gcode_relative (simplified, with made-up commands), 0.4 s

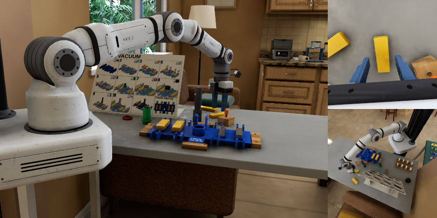R 774 225 867, 0 0 -100, -1 -100 0, 52. Base. Camera -60 -752 1169, 48 84 -24, 87 -49 2

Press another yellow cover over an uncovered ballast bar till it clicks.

G91 G1 X-0.2 Y0.1 Z-25.1 A0.0 B0.0 C0.0 S40.8
